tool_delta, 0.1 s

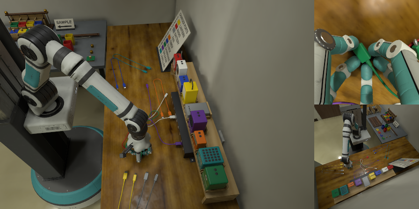R -69 891 434, 0 100 -2, 3 2 100, 30, tips 0 -32 146, 17 -5 147, 11 15 147, -11 15 147, -17 -5 147. Base. Camera 906, 1 78 63, 100 -1 0

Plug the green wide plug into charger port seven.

R500501503500500500495t500499501i496502500m498497500r502497500l504501500 B500500500
